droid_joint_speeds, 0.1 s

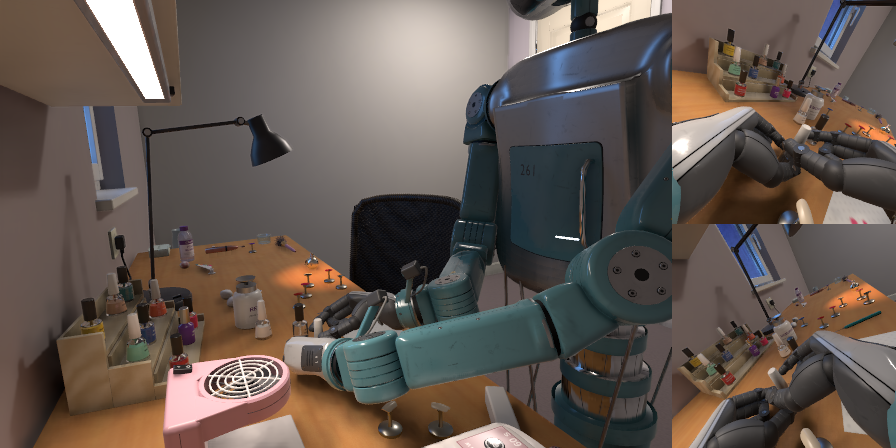R joints 23 -6 -51 76 -68 -83 166, 542 -53 54, 93 11 -34, 12 -99 0, 16, tips 16 25 125, 15 68 126, 6 43 74. L joints 46 5 -38 46 99 -47 -17, 549 -47 19, -34 -81 -47, -92 39 0, 11, tips 16 -29 124, 16 -65 125, 7 -45 63. Torso joints 265. Camera 668 566 339, -25 -95 -17, -96 26 -5

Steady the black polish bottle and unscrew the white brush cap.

[0.13, 0.13, -0.24, 0.03, 0.23, -0.19, 0.08, 0.92, -0.001, 0.013, 0.000, 0.000, -0.018, 0.000, 0.000, 0.000, 0.000, -0.01, 0.01, 0.00, 0.02, 0.00, 0.00, 0.00, 1.00, 0.000, 0.000, 0.000, 0.000, 0.000, 0.000, 0.000, 0.000, 0.000, -0.003]
